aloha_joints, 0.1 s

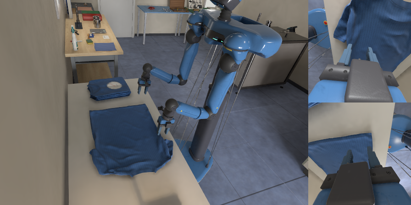R joints 6 -2 120 1 -110 84, 430 -251 146, 13 0 -99, -99 0 -13, 46. L joints 1 -3 120 0 -110 89, 430 218 148, 13 0 -99, 99 0 13, 47. Torso joints 755. Base. Camera 861 1024 1061, -32 -74 -60, -94 32 10
[0.011, -0.046, 2.098, 0.000, -1.917, 1.556, 0.50, 0.105, -0.041, 2.089, 0.015, -1.916, 1.469, 0.49, 0.755, 0.000, 0.000, 0.000]

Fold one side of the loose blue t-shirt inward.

[0.004, -0.056, 2.105, -0.003, -1.915, 1.557, 0.50, 0.112, -0.044, 2.086, 0.018, -1.910, 1.463, 0.49, 0.755, 0.000, 0.000, 0.001]
